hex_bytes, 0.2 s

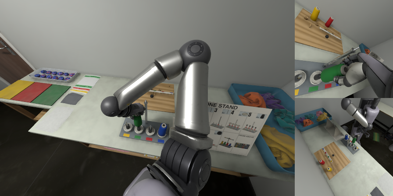R -54 445 272, 0 100 0, 76 0 65, 34, tips 13 15 105, 19 61 105, 5 62 105, -9 36 47. Base. Head -45 49. Camera 657, 0 75 66, 100 0 0

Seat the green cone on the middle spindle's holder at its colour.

83880984B800800800C4D800800800800800800800800800800800800800800800800800
